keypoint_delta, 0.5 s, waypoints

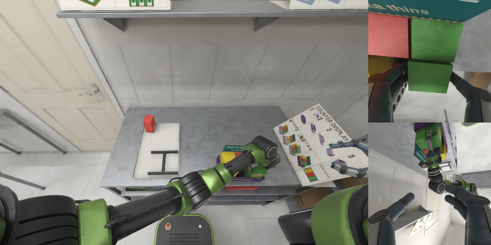R 538 441 210, -76 50 42, -42 12 -90, 60, tips 0 -39 145, 12 38 147, -12 38 147. L 398 718 272, 0 100 -1, 100 0 -4, 66, tips 0 41 145, 12 -42 147, -12 -42 147. Base. Head 0 50. Camera 1678, 0 77 64, 100 0 0

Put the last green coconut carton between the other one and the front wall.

R500500500502499504498500496t500500500i500500500m500500500 L502510499494500500508501500t500499500i500501500m500501500 B500500500
